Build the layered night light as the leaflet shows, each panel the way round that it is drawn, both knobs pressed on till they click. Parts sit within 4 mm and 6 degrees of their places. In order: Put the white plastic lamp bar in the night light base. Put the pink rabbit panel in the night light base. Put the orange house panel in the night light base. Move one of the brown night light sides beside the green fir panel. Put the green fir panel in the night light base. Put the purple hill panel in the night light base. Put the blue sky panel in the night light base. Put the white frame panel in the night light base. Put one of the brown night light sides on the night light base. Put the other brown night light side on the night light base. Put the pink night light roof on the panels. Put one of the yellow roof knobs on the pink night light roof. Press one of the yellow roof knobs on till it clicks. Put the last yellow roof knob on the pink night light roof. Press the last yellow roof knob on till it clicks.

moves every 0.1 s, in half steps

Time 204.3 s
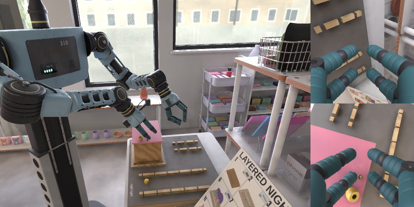C524 R491616430556581516536494407013t519485631i519515631m481515631r481485631e412552365 L527614451551582476583446492011t519513631i519486631m481486631r481514631e455587524

R501428492510506503500t500494500i500507500m500507500r500493500
R505420486520510506500 L496496500t500506500i500494500m500494500r500506500
R510424479529516511500t500497500 L486492495496498502500t500508500i500493500m500493500r500507500
R513436473535518513500 L477488490489498505500
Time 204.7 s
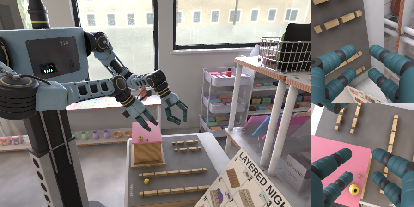C524 R491606429555581519533500406025t519479631i519521631m481521631r481479631e411548361 L527614451551582476584446492016t519516631i519484631m481484631r481516631e455587524

R515450471539520516500 L462486480483496508500e480514496
R515460469540522518500 L446484475477496512500e471518493
R515466469540522518500 L429486465470494517500
R515472469538522520500 L415488460464492523500
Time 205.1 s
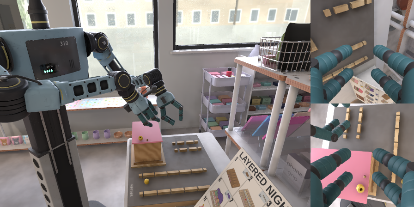C524 R494598425550581531521524405027t519478631i519521631m481522631r481478631e408547357 L521612448548582469586450499026t519521631i519480631m481479631r481521631e450589524

R515478471538520520500 L408492455461492526500
R515482471538520522500 L404494455459492528500e435524490
R515486471538520524500 L404496453459492530500e431522487
R515490469536520524500 L404498453461492530500e427520487
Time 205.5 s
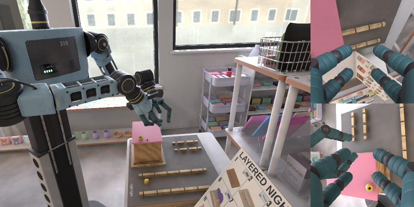C524 R497594420545578543505546411027t519478631i519521631m481522631r481478631e407550357 L506611440538580453592464513026t519521631i519479631m481479631r481521631e440593523

R515496469536520526500 L402500452463492533500e429514487
R515504471534520525500 L404502453465494533500e429512487
R512516475528516523500 L412504457467494531500
R510522483522512518500 L423508462471496527500
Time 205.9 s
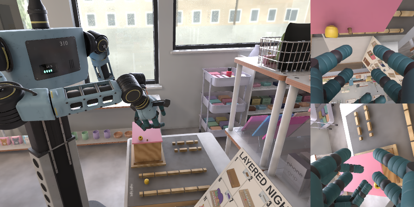C524 R500594415538574555486564424027t519478631i519521631m481522631r481478631e407552358 L488611431525573437596488523026t519521631i519479631m481479631r481521631e428595521

R505520488513508511500 L444516475480498520500
L465524485489498513500
L483522492495500508500
hold
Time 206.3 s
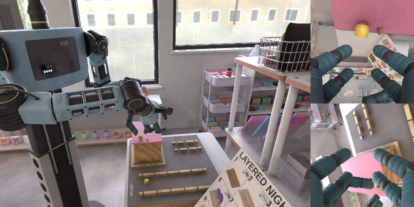C524 R501597414537573558480567429027t519478631i519521631m481522631r481478631e407554360 L481614427519569431597499525026t519521631i519479631m481479631r481521631e422595521

L496504500
hold
hold
R496498502 L498508502
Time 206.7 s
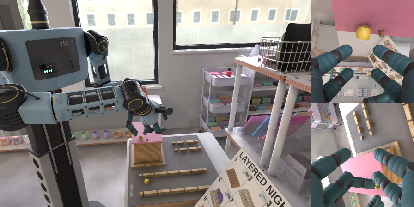C524 R501597414537573558480567428027t519478631i519521631m481522631r481478631e407554359 L481615427518569430597500525026t519521631i519479631m481479631r481521631e422595521

L498514502
L498522502
L498522502e492500499
L498522502e492500497
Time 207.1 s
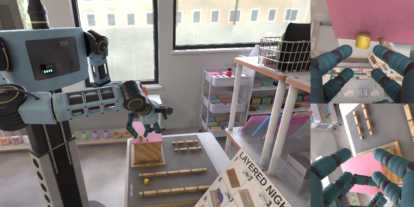C524 R501597414537573558480567428027t519478631i519521631m481522631r481478631e407554359 L481618428518569430597500525026t519521631i519479631m481479631r481521631e421595522

L498522502
L498514502
hold
hold
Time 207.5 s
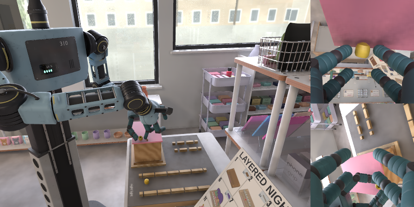C524 R501597414537573558480567428027t519478631i519521631m481522631r481478631e407554359 L481621428518569430597500525026t519521631i519479631m481479631r481521631e420595522

hold
Lt500494500i500504500m500505500r500495500
hold
Lt500494500i500504500m500505500
Lt500495500i500504500m500505500r500495500
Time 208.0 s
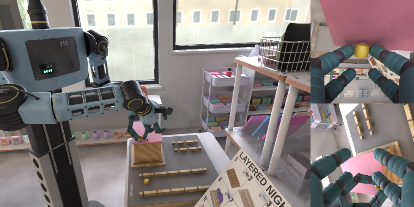C524 R501597414537573558480567428027t519478631i519521631m481522631r481478631e407554359 L481621428518569430597500525017t519516632i519482631m481484631r481516631e420595522

Lt500498500i500501500m500501500r500499500
Lt500496498i500506498m500505498r500495498
Lt500493497i500511496m500509496r500491497
Lt500492496i500514494m500512495r500489495
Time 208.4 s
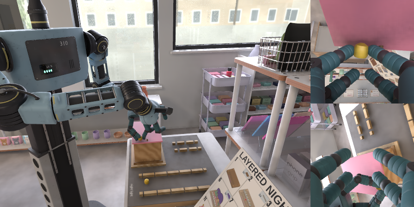C524 R501597414537573558480567428027t519478631i519521631m481522631r481478631e407554359 L481621428518569430597500525015t519514631i519483631m481489630r481511630e420595522

L498496500i500513495m500509496
L498488500t500491497i500514495m500506498r500495498
L498482500
L498480500
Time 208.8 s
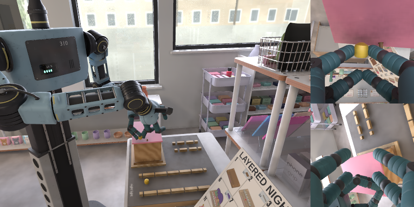C524 R501597414537573558480567428027t519478631i519521631m481522631r481478631e407554359 L481619428518570430597500525013t519513631i519484631m481494628r481507628e420595522

L498482500
hold
hold
hold
hold
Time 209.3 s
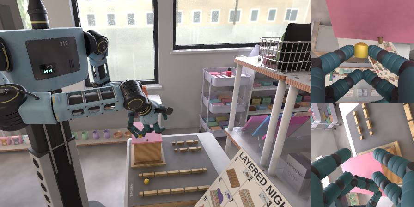C524 R501597414537573558480567428027t519478631i519521631m481522631r481478631e407554359 L481617428518569430597500525013t519513631i519484631m481494628r481507628e421595522

L498486502
L500474502497496506500
L506466503494486518500e500508476
L510466503489474533500
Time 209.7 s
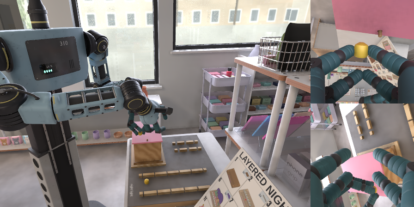C524 R501597414537573558480567428027t519478631i519521631m481522631r481478631e407554359 L482613428517569430595506529013t519513631i519484631m481494628r481507628e421595521

L516470504485462547500
L520476504482456557500
L520482506482452563500
L520488506482450565500
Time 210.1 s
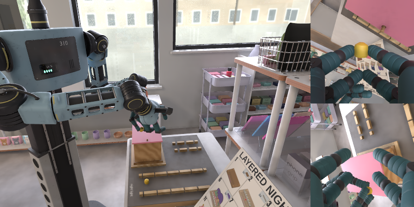C524 R501597414537573558480567428027t519478631i519521631m481522631r481478631e407554359 L485610429513567427578538549013t519513631i519484631m481494628r481507628e420597513

L519492508484450567500e492510439
L519496508484452567500e496508437
L515500508486452567500
L515502508487454567500
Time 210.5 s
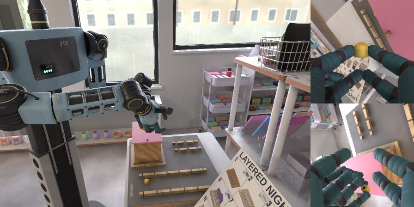C524 R501597414537573558480567428027t519478631i519521631m481522631r481478631e407554359 L489609430508564424541567561013t519513631i519484631m481494628r481507628e418599504

L513504507487454569500
L511504507489454569500
L509506507489454569500
L507506507491454569500e511500473
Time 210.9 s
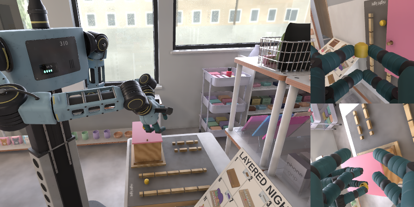C524 R501597414537573558480567428027t519478631i519521631m481522631r481478631e407554359 L491610431503562421495579561013t519513631i519484631m481494628r481507628e419599496

L507506507493456570500e514500479
L507508507493456570500e517500492
L505508507493456572500e517500494
L503508506495456572500e513500491
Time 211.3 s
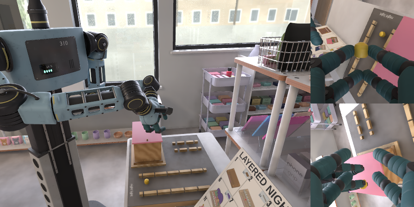C524 R501597414537573558480567428027t519478631i519521631m481522631r481478631e407554359 L492611432499559419449569551013t519513631i519484631m481494628r481507628e421599493

L501508506495458572500e514502499
L500508504497458572500e514502499
L500508504497460572500e517502510
R496500502 L498506504499460574500e514500499
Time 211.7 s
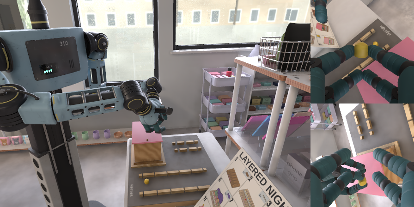C524 R501597414537573558480567428027t519478631i519521631m481522631r481478631e407554359 L493613433494556418419545536013t519513631i519484631m481494628r481507628e422599493

R493508509500502498500 L498504504499460574500e514500503
R490518519502504496500 L498504504501462574500e514500501
R485528527502504496500 L496504502501462574500
R485532531502506496500 L496504502503464573500e513500493
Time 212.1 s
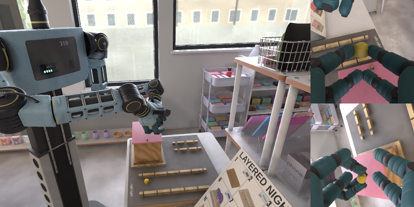C524 R500600417539572558480568429027t519478631i519521631m481522631r481478631e406556359 L493614433489552415401500513013t519513631i519484631m481494628r481507628e424599494

R485532529502506496500 L496502500504468565500e512500501
R485528527502506496500 L498502500503474553500
R490518519502504496500 L498502500501484534500
hold
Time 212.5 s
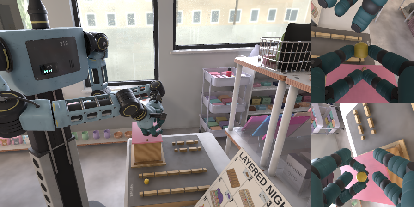C524 R498604421542570557479569431027t519478631i519521631m481522631r481478631e405559359 L492614433486550414404472500013t519513631i519484631m481494628r481507628e425599493

hold
hold
hold
R495504506
R493508511502500500500
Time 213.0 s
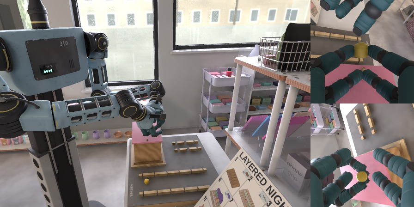C524 R498605421542570558479569431027t519478631i519521631m481522631r481478631e404559359 L492614433485550414404471499013t519513631i519484631m481494628r481507628e426599493

R492512515
R492512515
R494512516 Lt500493497i500515494
R494512516
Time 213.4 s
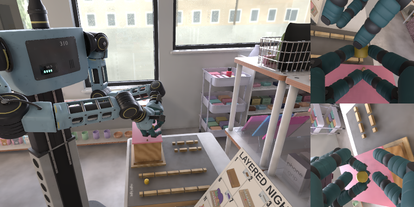C524 R498607424542570558479570432027t519478631i519521631m481522631r481478631e405560360 L492614433485550414404471499013t519513631i519484631m481494628r481507628e425599493

R494512516
R495512514
R495508510
hold
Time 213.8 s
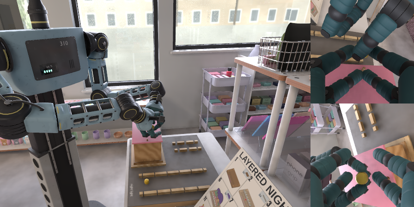C524 R497609426542569558479570432027t519478631i519521631m481522631r481478631e405561361 L492614433485550414404471499013t519514631i519484630m481494628r481507628e426599493

hold
hold
Rt500506500i500495501m500494500r500506500
Ri500495501
Rt500506500i500495500m500494500r500506500
